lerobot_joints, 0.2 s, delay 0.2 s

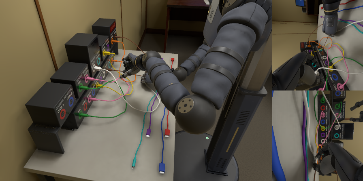R joints -8 13 -55 96 -71 -66 38, 389 -93 15, 50 -61 -62, 85 48 23, 8, tips 14 30 124, 15 63 125, 6 44 69, -10 41 61, -21 40 55. L joints 32 52 -67 126 17 -36 -24, 464 91 179, 75 -1 -66, 0 100 -1, 18, tips 15 -24 124, 16 -70 126, 6 -44 74, -10 -40 66, -21 -39 59. Torso joints 799. Base. Camera 266 829 673, 15 -78 -61, -98 -18 0
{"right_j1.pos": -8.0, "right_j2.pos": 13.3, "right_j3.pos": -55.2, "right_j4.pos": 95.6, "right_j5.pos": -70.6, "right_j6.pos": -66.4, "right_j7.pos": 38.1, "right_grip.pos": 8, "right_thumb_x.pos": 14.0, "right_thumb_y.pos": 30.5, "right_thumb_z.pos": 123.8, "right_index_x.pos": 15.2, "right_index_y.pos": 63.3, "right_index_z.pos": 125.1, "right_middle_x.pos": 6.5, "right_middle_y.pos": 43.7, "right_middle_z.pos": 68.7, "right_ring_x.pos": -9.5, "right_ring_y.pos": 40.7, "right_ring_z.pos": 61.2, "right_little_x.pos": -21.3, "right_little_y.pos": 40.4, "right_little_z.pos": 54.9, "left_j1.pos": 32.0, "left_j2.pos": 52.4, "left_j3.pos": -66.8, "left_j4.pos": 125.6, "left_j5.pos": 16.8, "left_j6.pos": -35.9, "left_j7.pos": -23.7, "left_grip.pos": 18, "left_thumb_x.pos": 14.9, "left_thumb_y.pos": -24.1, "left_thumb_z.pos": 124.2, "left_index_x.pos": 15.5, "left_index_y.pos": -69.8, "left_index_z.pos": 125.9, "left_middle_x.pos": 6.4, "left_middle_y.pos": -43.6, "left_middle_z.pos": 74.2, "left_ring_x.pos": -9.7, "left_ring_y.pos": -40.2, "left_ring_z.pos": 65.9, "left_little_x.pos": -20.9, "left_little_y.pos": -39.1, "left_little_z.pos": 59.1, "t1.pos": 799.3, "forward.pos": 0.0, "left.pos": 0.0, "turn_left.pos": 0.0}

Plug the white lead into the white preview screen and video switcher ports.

{"right_j1.pos": -6.8, "right_j2.pos": 10.2, "right_j3.pos": -52.6, "right_j4.pos": 97.0, "right_j5.pos": -59.4, "right_j6.pos": -69.5, "right_j7.pos": 21.2, "right_grip.pos": 0, "right_thumb_x.pos": 16.2, "right_thumb_y.pos": 33.2, "right_thumb_z.pos": 123.6, "right_index_x.pos": 16.1, "right_index_y.pos": 59.3, "right_index_z.pos": 125.0, "right_middle_x.pos": 6.4, "right_middle_y.pos": 43.6, "right_middle_z.pos": 69.3, "right_ring_x.pos": -9.6, "right_ring_y.pos": 41.0, "right_ring_z.pos": 61.3, "right_little_x.pos": -21.1, "right_little_y.pos": 40.3, "right_little_z.pos": 54.7, "left_j1.pos": 32.0, "left_j2.pos": 52.3, "left_j3.pos": -66.8, "left_j4.pos": 125.6, "left_j5.pos": 16.8, "left_j6.pos": -35.9, "left_j7.pos": -23.7, "left_grip.pos": 18, "left_thumb_x.pos": 15.0, "left_thumb_y.pos": -23.7, "left_thumb_z.pos": 124.2, "left_index_x.pos": 15.4, "left_index_y.pos": -70.1, "left_index_z.pos": 125.8, "left_middle_x.pos": 6.3, "left_middle_y.pos": -43.7, "left_middle_z.pos": 74.4, "left_ring_x.pos": -9.8, "left_ring_y.pos": -40.2, "left_ring_z.pos": 66.0, "left_little_x.pos": -20.6, "left_little_y.pos": -39.1, "left_little_z.pos": 59.2, "t1.pos": 799.3, "forward.pos": 0.1, "left.pos": 0.0, "turn_left.pos": 0.0}
